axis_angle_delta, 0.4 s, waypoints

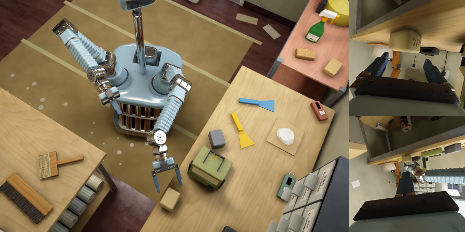R 481 11 114, 70 65 -30, -68 73 0, 0. L 790 316 85, 82 42 -39, -43 90 5, 94. Camera 1085 338 1395, -44 -4 -90, -16 99 4

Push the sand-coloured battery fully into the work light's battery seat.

right position: 0.0 0.0 0.0; gripper: 0.0
left position: 1.7 0.5 0.6; rotation: -0.19 0.29 -0.94 18.3
